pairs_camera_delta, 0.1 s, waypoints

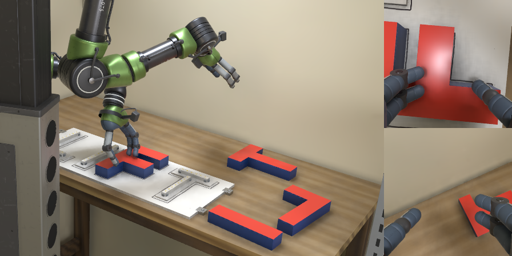R 99 -153 1822, 52 54 66, 58 34 -74, 65, tips 0 -42 146, 12 40 147, -12 40 147. L -196 80 1734, 22 95 24, -54 32 -78, 57, tips 0 38 146, 12 -37 147, -12 -36 144. Base. Camera 796, 7 -92 -38

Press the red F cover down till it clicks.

R: position x=+1 y=+0 z=+1 rotation rx=+0.2 ry=-0.4 rz=+0.0 grip=+1 thumb thumb_x=+0 thumb_y=+0 thumb_z=+0 index index_x=+0 index_y=+0 index_z=+0 middle middle_x=+0 middle_y=+0 middle_z=+0 | L: position x=-5 y=+13 z=+3 rotation rx=-2.0 ry=-0.5 rz=+1.2 grip=+3 thumb thumb_x=+0 thumb_y=+2 thumb_z=+0 index index_x=+0 index_y=-2 index_z=+0 middle middle_x=+0 middle_y=-6 middle_z=+5 | base forward=+0 left=+0 turn_left=+0.0
